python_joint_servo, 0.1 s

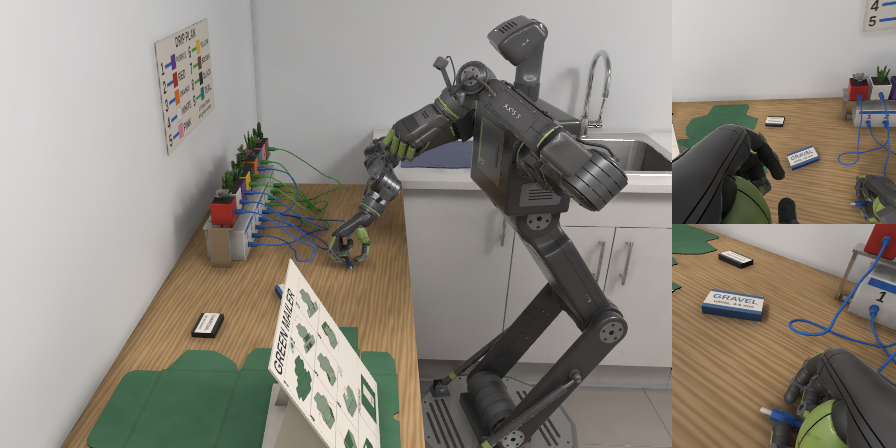R joints 65 14 -83 101 29 -71 99, 483 107 8, 1 42 -91, 100 -3 0, 9, tips 17 30 107, 18 64 108, 6 44 74, -10 40 66, -21 39 60. L joints 139 74 -96 124 97 -82 77, 394 249 334, 12 -41 -90, -96 -27 0, 9, tips 17 -30 106, 18 -64 107, 7 -44 74, -10 -40 66, -22 -39 59. Torso joints 432. Base. Camera 706 1512 764, -12 -90 -41, -99 14 -1
right.servo_j([1.142, 0.246, -1.449, 1.755, 0.511, -1.242, 1.728])
right.gripper.move(0.009)
right.move_thumb(0.017, 0.030, 0.107)
right.move_index(0.018, 0.064, 0.108)
right.move_middle(0.006, 0.044, 0.074)
right.move_ring(-0.010, 0.040, 0.066)
right.move_little(-0.021, 0.039, 0.060)
left.servo_j([2.424, 1.297, -1.671, 2.156, 1.701, -1.429, 1.337])
left.gripper.move(0.009)
left.move_thumb(0.017, -0.030, 0.106)
left.move_index(0.018, -0.064, 0.107)
left.move_middle(0.007, -0.044, 0.074)
left.move_ring(-0.010, -0.040, 0.066)
left.move_little(-0.022, -0.039, 0.059)
torso.move(0.432)
base.move(0.000, 0.000, 0.000)

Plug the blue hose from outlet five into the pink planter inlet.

right.servo_j([1.118, 0.244, -1.459, 1.737, 0.482, -1.219, 1.731])
left.servo_j([2.425, 1.296, -1.671, 2.157, 1.701, -1.430, 1.339])
left.move_little(-0.021, -0.039, 0.058)
